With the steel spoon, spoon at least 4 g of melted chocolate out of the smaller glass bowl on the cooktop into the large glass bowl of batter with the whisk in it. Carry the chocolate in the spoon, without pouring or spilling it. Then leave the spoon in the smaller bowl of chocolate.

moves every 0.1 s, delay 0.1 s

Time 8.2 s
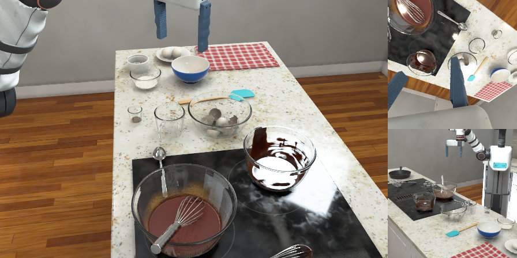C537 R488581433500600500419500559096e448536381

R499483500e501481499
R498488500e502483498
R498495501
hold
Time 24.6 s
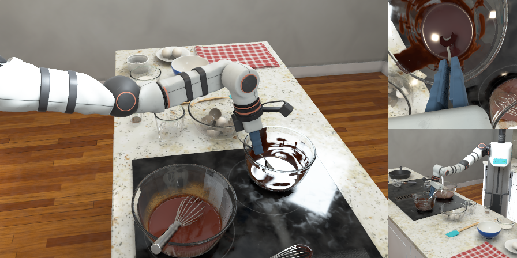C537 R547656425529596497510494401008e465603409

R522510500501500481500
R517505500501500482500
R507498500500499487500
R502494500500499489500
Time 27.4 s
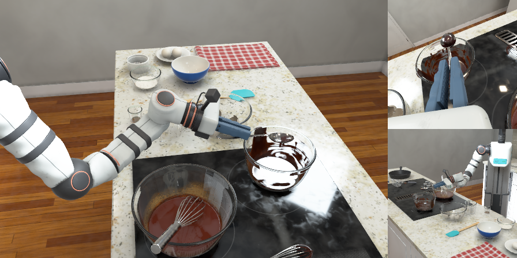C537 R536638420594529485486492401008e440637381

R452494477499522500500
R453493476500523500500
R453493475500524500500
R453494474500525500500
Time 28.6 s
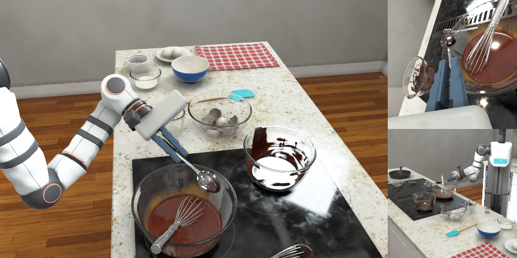C537 R498639397570548448429545446008e424643380

R500510498527508490500
R500510498525509491500
R500509498522510492500
R500506499517508494500
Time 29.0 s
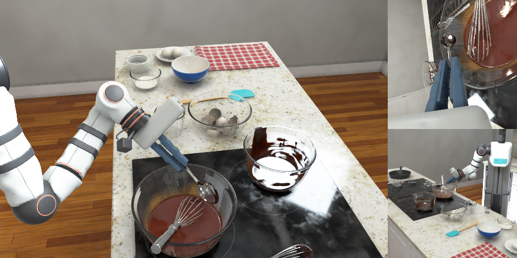C537 R498643396572556460433571479008e426641369

R500504500512505496500
R499502501506503497500
hold
hold
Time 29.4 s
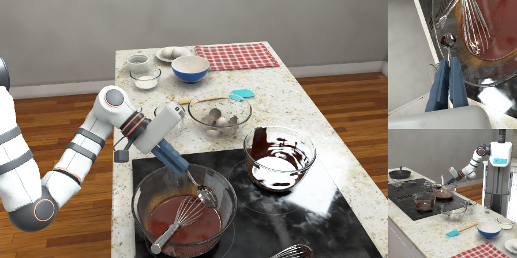C537 R499645395573558464436577495008e427638363

hold
hold
hold
hold
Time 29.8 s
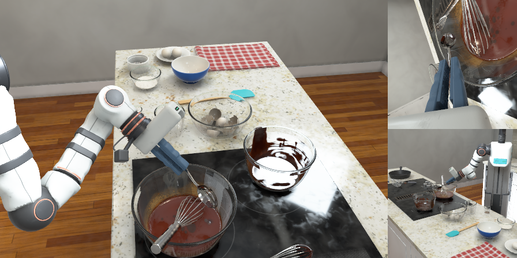C537 R499645395573558464436577495008e427638363

hold
hold
hold
hold
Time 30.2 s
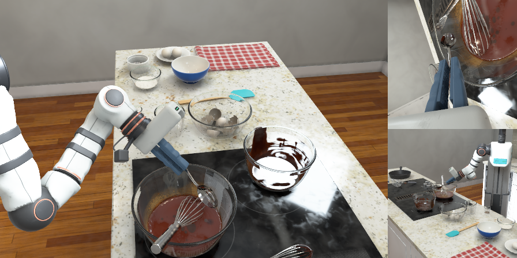C537 R499645395573558464436577494008e427638363

R500500502
hold
hold
hold
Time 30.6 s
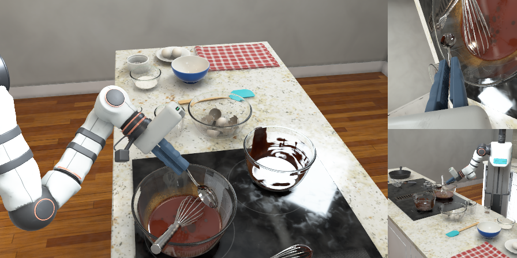C537 R499645396573558463436577494008e427639363

hold
hold
hold
hold
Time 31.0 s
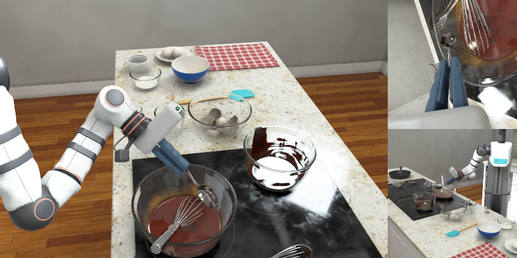C537 R499645396573558464436577494008e427639363

hold
hold
hold
hold
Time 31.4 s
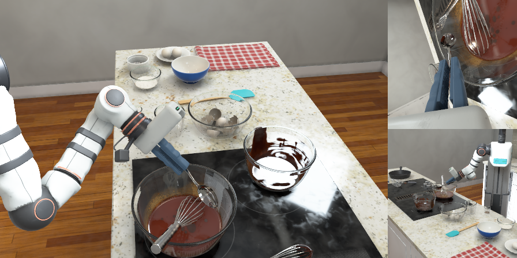C537 R499645396573558464436577494008e427639363

hold
hold
hold
hold
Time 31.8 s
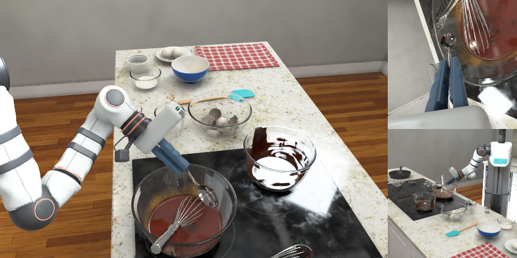C537 R499645396573558464436577494008e427639363

hold
hold
hold
hold
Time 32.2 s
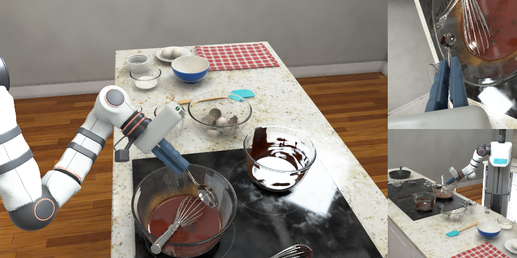C537 R499645396573558464436577494008e427639363

hold
hold
hold
hold
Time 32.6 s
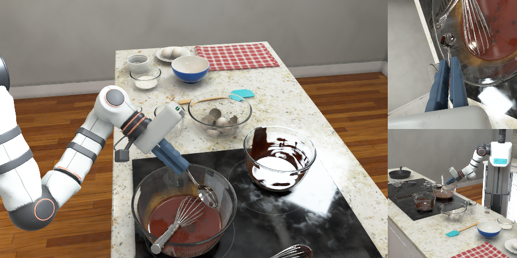C537 R499645396573558464436577494008e427639363

hold
hold
hold
hold
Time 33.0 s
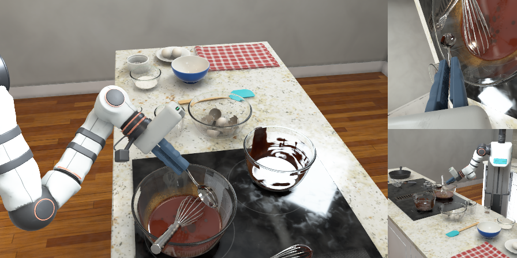C537 R499645396573558464436577494008e427639363

hold
hold
hold
hold
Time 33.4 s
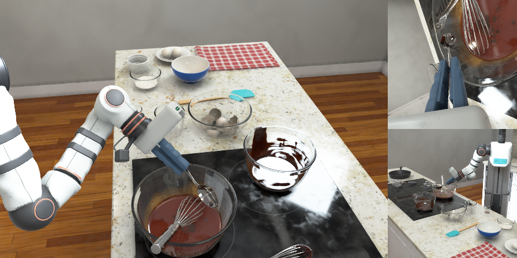C537 R499645396573558464436577494008e427639363

hold
hold
hold
hold
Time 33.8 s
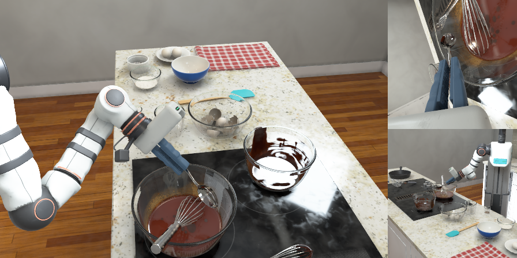C537 R499645396573558464436577494008e427639363

hold
hold
hold
hold
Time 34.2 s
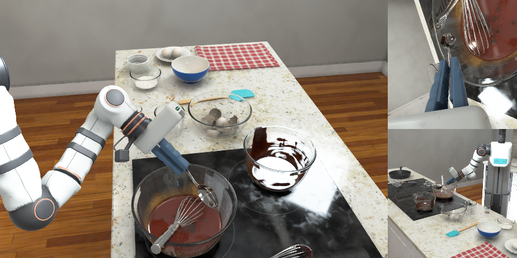C537 R499645396573558464436577494008e427639363

hold
hold
hold
hold
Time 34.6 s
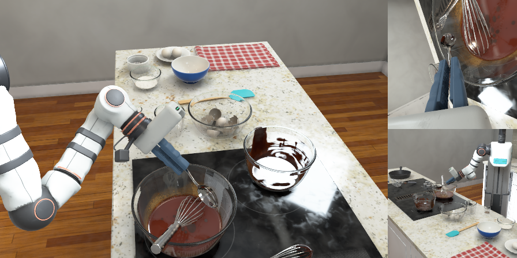C537 R499645396573558464436577494008e427639363

hold
hold
hold
R499499501499500500500
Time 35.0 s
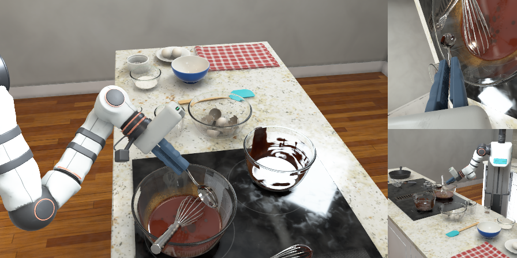C537 R499645396573558464436577494008e427639363

R498497502493497502500
R498494502487494505500
R498492503481492507500
R498490503476491508500
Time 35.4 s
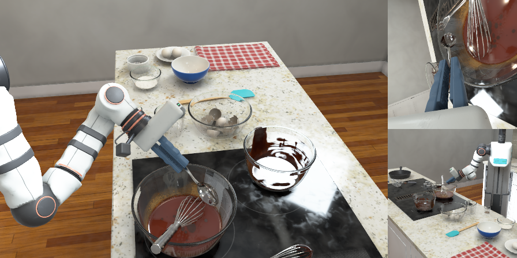C537 R498643396572557460433571480008e426640367

R498489504474492509500
R498489504474492509500
R498490504473493510500
R498490503473495510500
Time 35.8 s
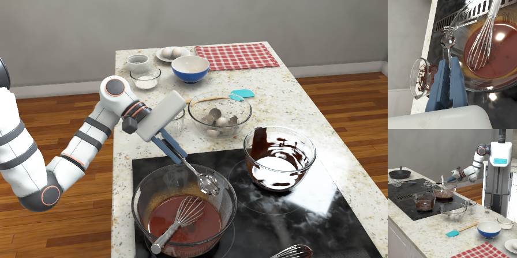C537 R498639397571549449429550450008e424643378

R499490503473496511500
R502491505473495511500
R512493513475492509500
R524495522478487508500
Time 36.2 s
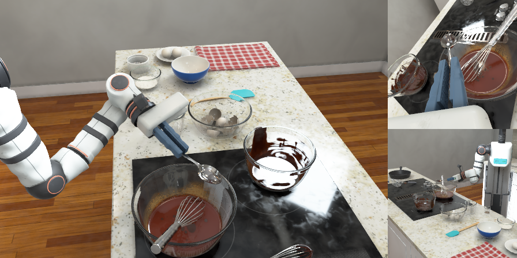C537 R498635399568536436429512431008e424643387

R539500532488479505500
R552505540498472502500
R557506541501470501500
R557507539502471503500
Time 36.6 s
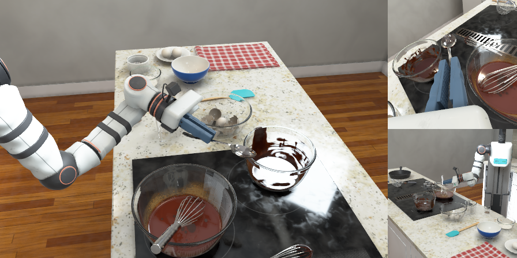C537 R518636415585529455456490411008e429641392

R551511532505475510500
R541514523506481518500
R527516512506489524500
R515516504505496527500
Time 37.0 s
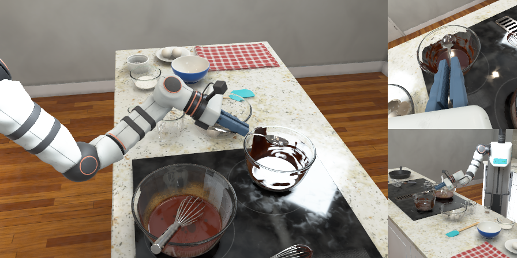C537 R540642427586548485488490401008e442635393

R507513501504499527500
R503510500504500525500
R502508500504500523500
R502507499503500521500
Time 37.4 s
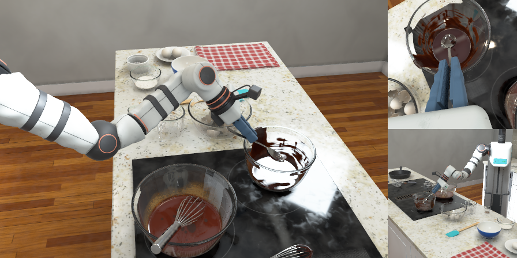C537 R544648427561579490494491401008e454625399

R501507499503500516500
R501506500502500511500
R501505500501500507500
R501505500501500504500
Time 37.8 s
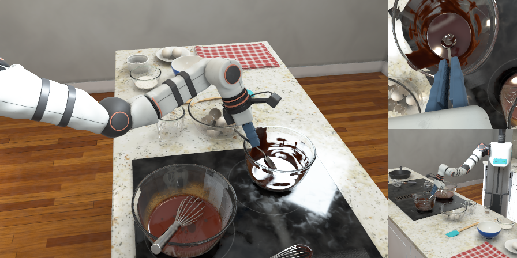C537 R545652427541591492496493400008e460614405

R501505499501500503500
R500504499500500502500
R500503499500500502500
R499502500
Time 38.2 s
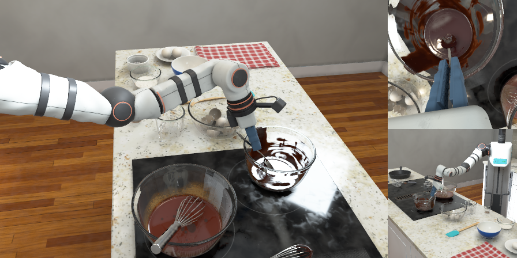C537 R546655427536593493496494400008e462610408

R499502500500500501500
R502503499500500500500
R513507498499500490500
R523510497498500480500
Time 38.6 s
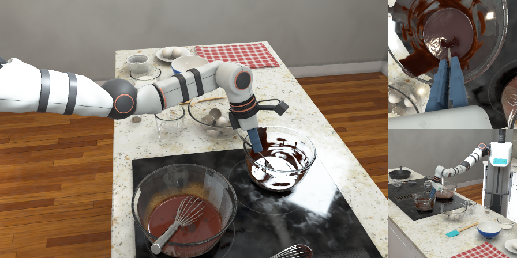C537 R548656427537593493496494400008e463606410

R518506497498500481500
R507499499499500487500
R501495500499500490500
R499491500498500488500
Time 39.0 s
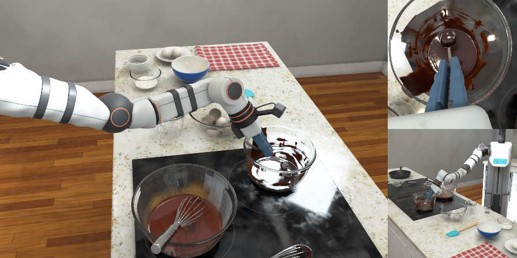C537 R555659426557581490494493400008e460613408

R498483500497500479500
R496475499497500470500
R490470499496500468500
R485470501496500470500
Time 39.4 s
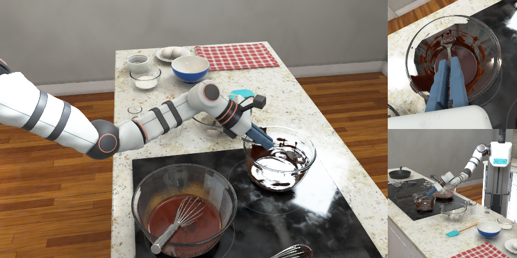C537 R554650426582556488491492401008e453626400

R485476502497500475500
R488482502497500481500
R492488501498500488500
R495493501499500493500
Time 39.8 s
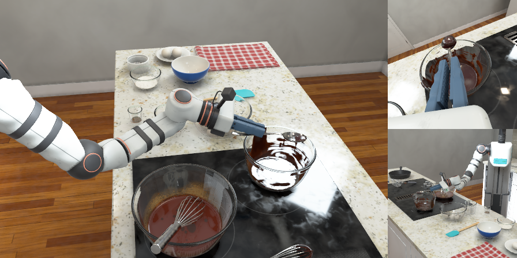C537 R548641427596526486488492401008e445634393

R497497500
hold
hold
hold
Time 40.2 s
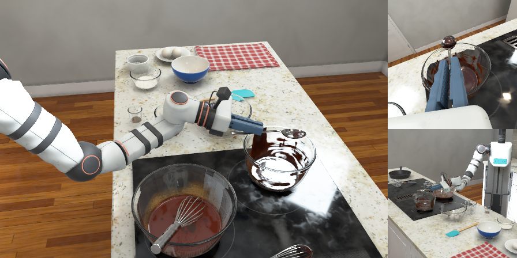C537 R547640427597522486488492401008e444634392

hold
R498498499
hold
hold
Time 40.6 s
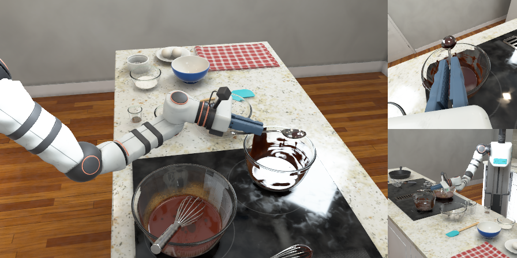C537 R547640427597522486488492401008e444634392

hold
hold
hold
hold
